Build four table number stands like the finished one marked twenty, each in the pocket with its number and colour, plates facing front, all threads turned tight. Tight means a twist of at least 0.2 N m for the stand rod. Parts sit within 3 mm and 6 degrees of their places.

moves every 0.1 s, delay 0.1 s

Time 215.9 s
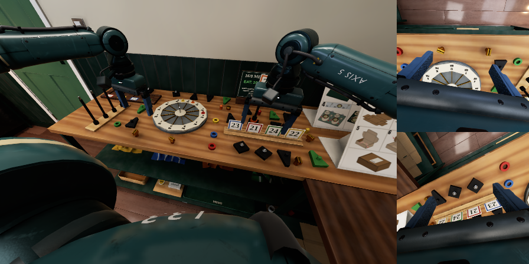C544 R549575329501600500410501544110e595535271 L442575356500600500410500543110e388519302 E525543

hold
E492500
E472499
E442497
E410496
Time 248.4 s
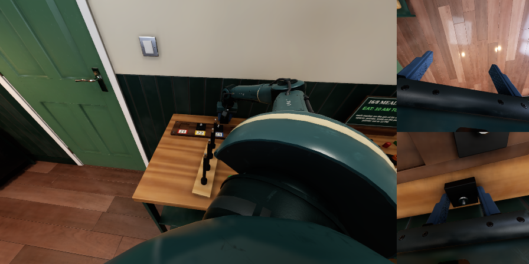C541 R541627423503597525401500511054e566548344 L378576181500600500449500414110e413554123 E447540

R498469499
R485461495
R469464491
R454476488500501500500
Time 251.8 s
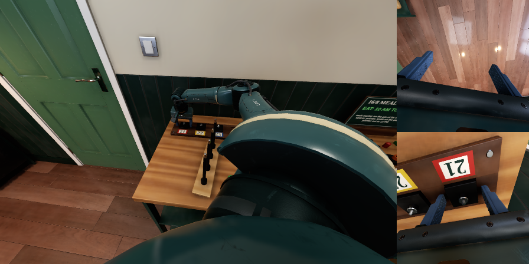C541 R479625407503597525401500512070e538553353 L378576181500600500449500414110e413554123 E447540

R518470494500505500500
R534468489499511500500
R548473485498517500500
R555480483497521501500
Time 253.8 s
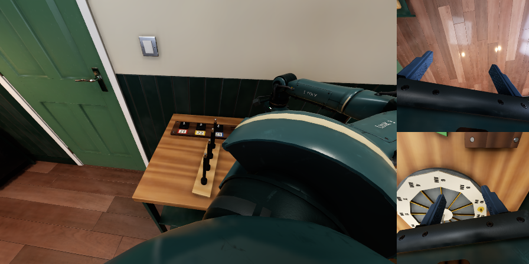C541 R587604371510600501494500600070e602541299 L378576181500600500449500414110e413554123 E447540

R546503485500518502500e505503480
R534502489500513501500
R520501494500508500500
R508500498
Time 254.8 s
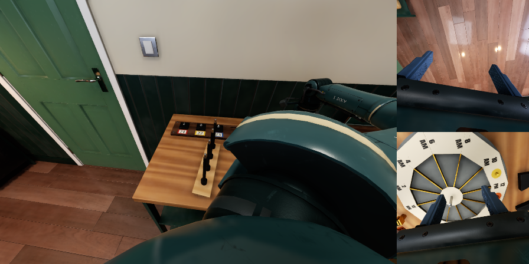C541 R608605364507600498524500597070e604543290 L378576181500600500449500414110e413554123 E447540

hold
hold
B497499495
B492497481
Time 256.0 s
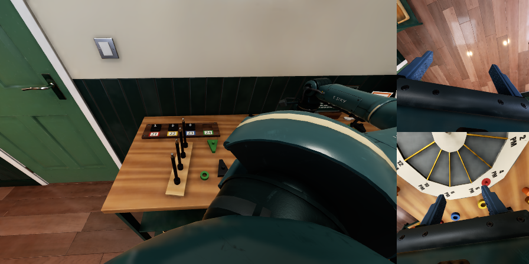C541 R608605364507600498523500597070e604543291 L378577181500600500449500414110e415554122 E447540

B482490452
B484492458
B490495475
hold
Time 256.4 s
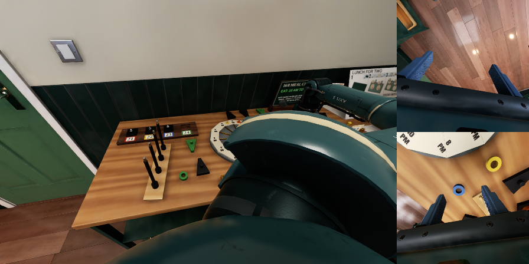C541 R608605364506600498524500597070e603542291 L378576181499600500449500414110e413554122 E447540

hold
hold
hold
hold
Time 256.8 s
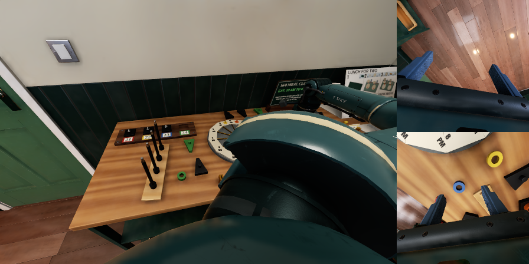C541 R608605364507600498524500597070e605543290 L378576181500600500449500414110e413554123 E447540

hold
R512499496500506501500
R527498491500512501500
R541498487501515502500
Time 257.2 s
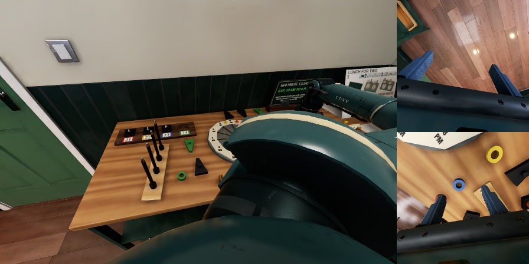C541 R612605363506600498530500596070e605542290 L378576181500600500449500414110e413554123 E447540

R548499485501517502500e502506492
R551504484501517502500
R550511485501516502500
R547517486501517502500
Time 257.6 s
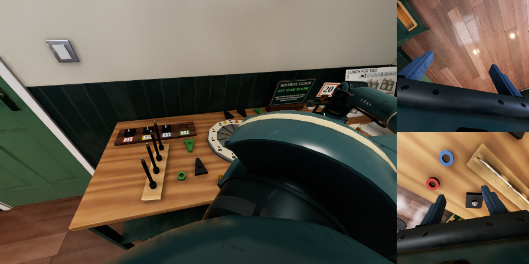C541 R633606356502600498552500585070e605544287 L378576181500600500449500414110e413554123 E447540

R543519487501517501500
R533516490501514501500
R522511494501510500500
R511506497
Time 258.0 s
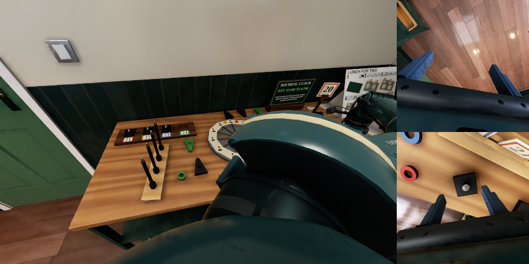C541 R649613351499600500570501571070e604548291 L378576181500600500449500414110e413554123 E447540

hold
hold
hold
R499509501
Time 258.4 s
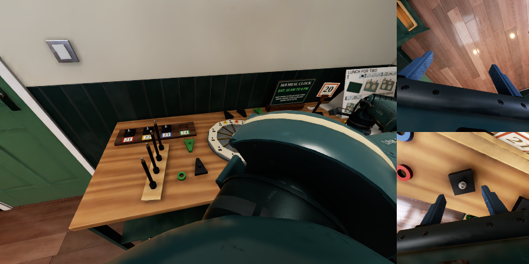C541 R651614350500600500572500570070e604549292 L378576181500600500449500414110e413554123 E447540

R498518502
R498522503
R499522502
R499519501
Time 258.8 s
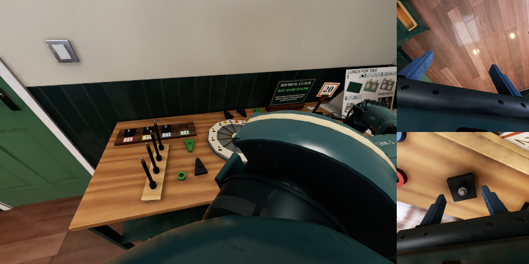C541 R650621351500600500572500570070e603552294 L378576181500600500449500414110e413554123 E447540

R500516500
R500509500
R500503500
hold
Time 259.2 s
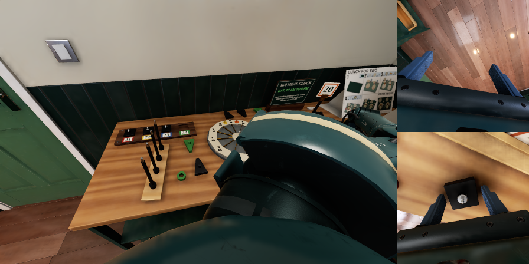C541 R650627351500600500572500570070e602556295 L378576181500600500449500414110e413554123 E447540

hold
R500500500500500500470
hold
hold
hold
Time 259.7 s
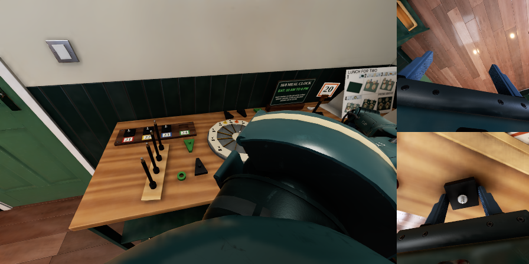C541 R650627351500600500572500570054e602556295 L378576181500600500449500414110e413554123 E447540

hold
hold
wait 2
R500484500e503495498
R498468500500499500500
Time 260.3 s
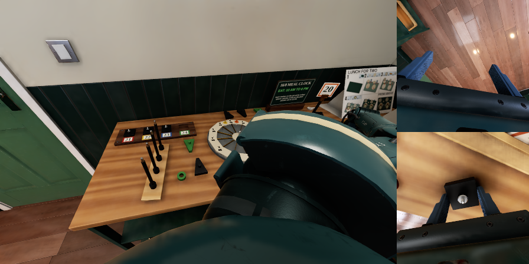C541 R650626351500600500572500570054e602556295 L378576181500600500449500414110e413554123 E447540

R487457503500498500500
R473454508500496500500
R460461513500493500500
R451471515500491500500e503486490
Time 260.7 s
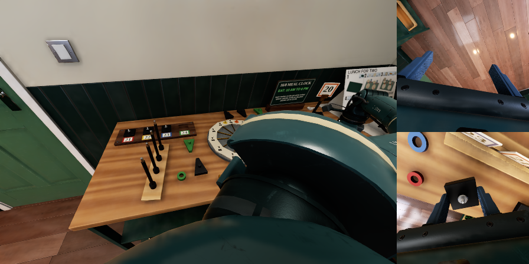C541 R642609354500600500568500573054e604547290 L378576181499600500449500414110e413554123 E447540

R446482516500492501500e501495495
R444490517500494501500
R443497518500493500500
R441500519500491500500e498500512
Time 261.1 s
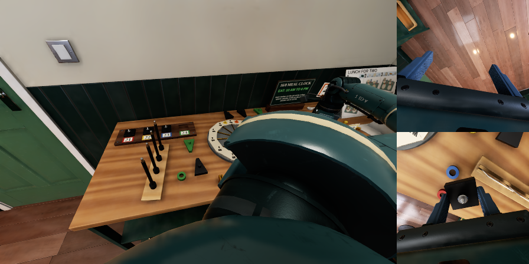C541 R618602361500600500559500580054e605543287 L378576181499600500449500414110e413554123 E447540

R441501518500490501500e497503516
R443501517500490501500e496503519
R442501517500490500500
R443501518500490500500
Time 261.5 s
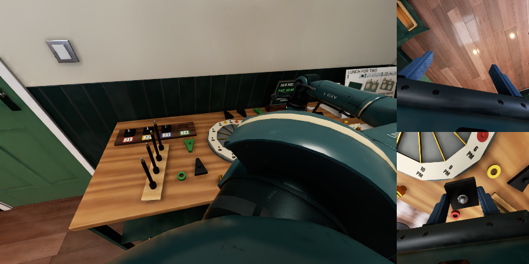C541 R593603369500600500547500588054e604543294 L378576181500600500449500414110e413554123 E447540

R442501518500489500500e490502531
R442501518500490500500
R442501518500490501500
R442501517500490501500
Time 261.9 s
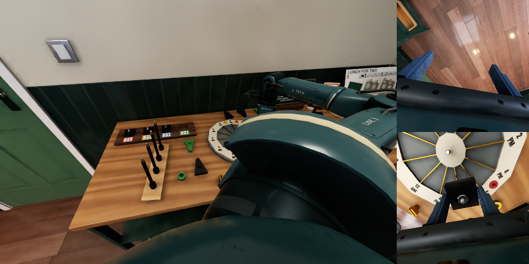C541 R568605377500600499532500595054e599543307 L378576181500600500449500414110e413554123 E447540

R442501517501490500500e478502537
R442501517501490500500e474504537
R443502518500490500500e470503537
R442503518500490500500
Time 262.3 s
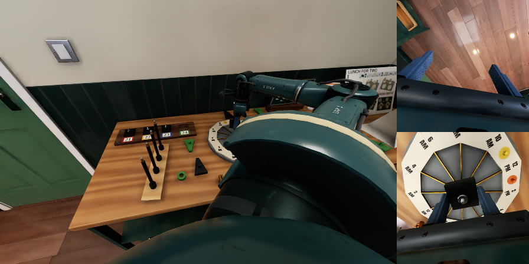C541 R542606385500600500517500598054e589543324 L378576181500600500449500414110e413554123 E447540

R442504517500491501500
R443505517500491501500
R444505517501491500500
R443506517501491500500
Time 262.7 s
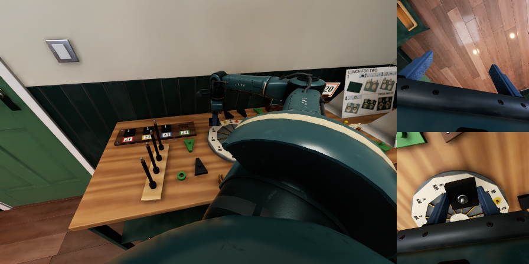C541 R517608393500600499503501600054e573544340 L378576181500600500449500414110e413554123 E447540

R443506517500491500500e449500525
R444508516500492500500
R446513516501492501500
R452520514501492501500
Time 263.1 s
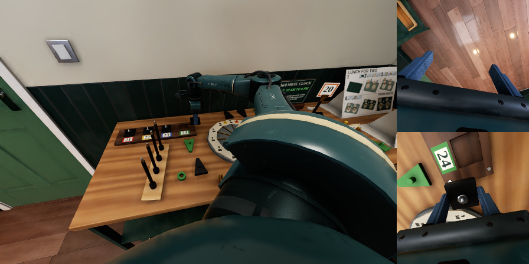C541 R492613401500600499490501599054e550545351 L378576181499600500449500414110e413554123 E447540

R463518511500494500500
R476513507500496500500
R489506504
hold
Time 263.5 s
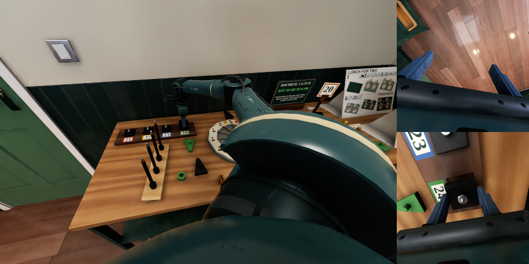C541 R478620405500600499482501598054e531549354 L378576181500600500449500414110e413554123 E447540

hold
hold
R501504499
R502510498
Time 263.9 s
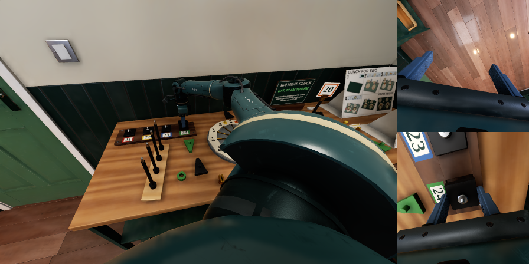C541 R478620406500600500482500598054e530550354 L378576181500600500449500414110e413554123 E447540

R501512499
R500510500
R500506500
hold
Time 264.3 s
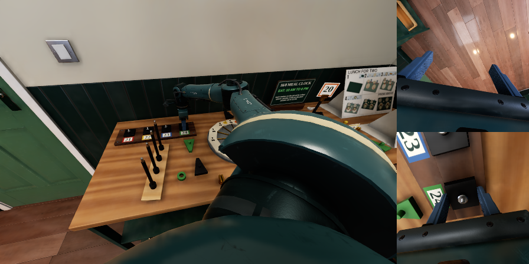C541 R478626405500600499482501598054e529552353 L378576181500600500449500414110e413554123 E447540

hold
R500500500500500500512
hold
hold
hold
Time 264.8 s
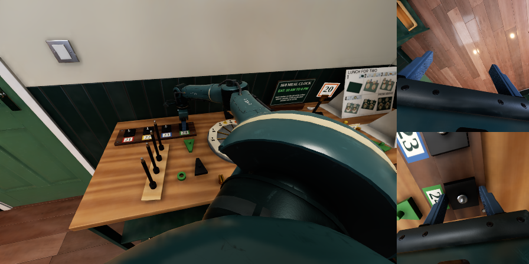C541 R478626405500600500482500598066e529552353 L378576181500600500449500414110e413554123 E447540

hold
R500499499
R500497499
R501486499
R501474496500499500500
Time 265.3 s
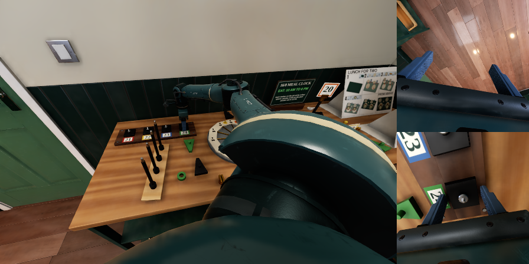C541 R478625405500600499482501598066e530552353 L378576181500600500449500414110e413554123 E447540

R501466482500494500500
R501465466500489500500
R503471455500484500500
R504478448500480500500
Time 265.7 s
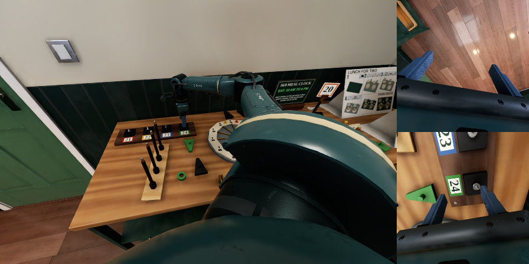C541 R479610395500600500471500596066e539546353 L378576181500600500449500414110e413554123 E447540

R504483445500478499500
R503486444500477499500
R503488445499477500500
R503490444499477500500
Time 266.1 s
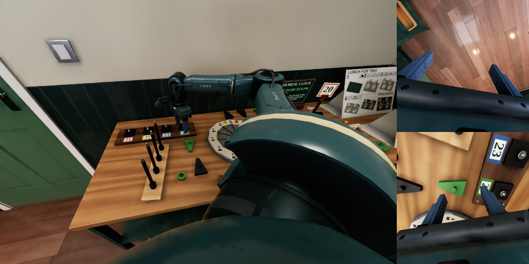C541 R480603371500600501441499581066e551544350 L378576181500600500449500414110e413554123 E447540

R503494443499479500500
R503499442499480499500
R503509443500479499500e501499500
R503518447500479500500e497501502
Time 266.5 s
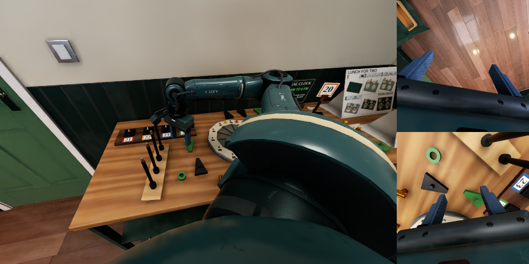C541 R481601347500600501419500558066e556544349 L378576181500600500449500414110e413554123 E447540

R503525451499481500500e492503503
R502529460499485499500
R501528474499491500500
R500523487499496500500
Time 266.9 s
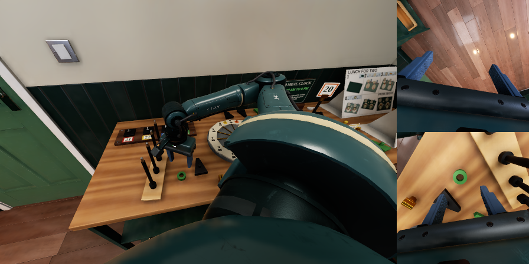C541 R482612327500600500406500535066e553545350 L378576181500600500449500414110e413554123 E447540

R500512495
hold
hold
R500500501
hold
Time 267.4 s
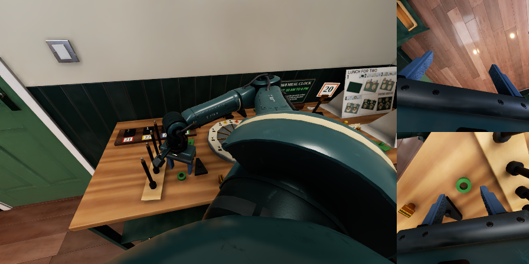C541 R482616325500600500406500533066e551547350 L378576181500600500449500414110e413554123 E447540

hold
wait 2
R499500500
hold
hold
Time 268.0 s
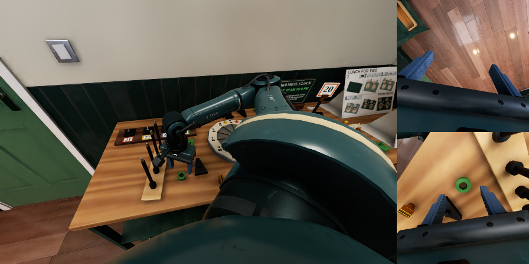C541 R482616325500600500406500534066e551547350 L378576181500600500449500414110e413554123 E447540

hold
R500508500500500500486
R500517500
R500522500
R500521500
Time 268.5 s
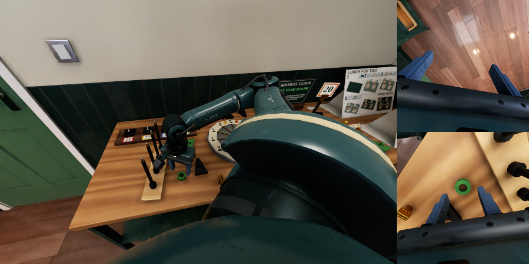C541 R482620325500600500406501534052e550548351 L378576181500600500449500414110e413554123 E447540

R500518500
R500514500
R500508500
R500502500
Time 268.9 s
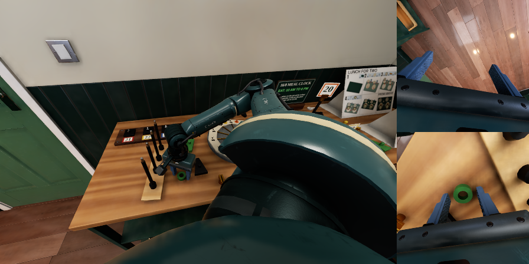C541 R482628325500600500406501534052e549550351 L378576181500600500449500414110e413554123 E447540

hold
hold
hold
R500500500500500500470
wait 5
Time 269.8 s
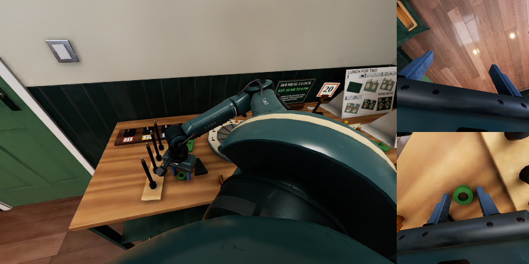C541 R482629325500600500406500534049e549551351 L378576181500600500449500414110e413554123 E447540

hold
hold
hold
hold
R500485500
